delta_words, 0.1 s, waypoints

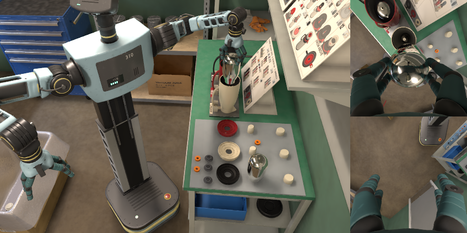R -424 788 494, 0 100 0, 81 0 58, 112, tips 19 -66 131, 19 66 131, -19 66 131, -19 -66 131. L 244 873 1218, 0 100 -1, 76 -1 -65, 70, tips 19 42 131, 19 -44 131, -19 -43 131, -19 43 131. Base. Camera 1284, -3 72 69, 100 4 0

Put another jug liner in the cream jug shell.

R right 0 tipaway 0 L right 9 down 12 away 44 tipaway 1 close 15t500474495i500543489m500542489r500458489 B500500500
